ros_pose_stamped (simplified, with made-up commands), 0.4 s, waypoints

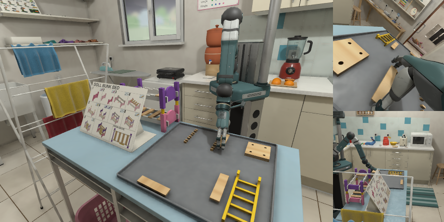R 371 383 30, -5 8 -100, 75 66 1, 96, tips 15 -18 119, 24 125 113, 4 114 121. Base. Camera 850 930 462, -32 -87 -37, -93 36 -4
pose: {position: {x: 0.3711, y: 0.3827, z: 0.0305}, orientation: {x: -0.412, y: -0.910, z: -0.026, w: 0.042}}
gripper: {position: 0.0960}
thumb: {thumb_x: 0.0150, thumb_y: -0.0176, thumb_z: 0.1189}
index: {index_x: 0.0241, index_y: 0.1252, index_z: 0.1126}
middle: {middle_x: 0.0042, middle_y: 0.1135, middle_z: 0.1212}
base: {forward: 0.0000, left: 0.0000, turn_left: 0.000}

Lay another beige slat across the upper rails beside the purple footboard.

pose: {position: {x: 0.3881, y: 0.3506, z: 0.1053}, orientation: {x: -0.411, y: -0.911, z: -0.026, w: 0.015}}
thumb: {thumb_x: 0.0150, thumb_y: -0.0118, thumb_z: 0.1209}
index: {index_x: 0.0243, index_y: 0.1245, index_z: 0.1130}
middle: {middle_x: 0.0044, middle_y: 0.1075, middle_z: 0.1225}
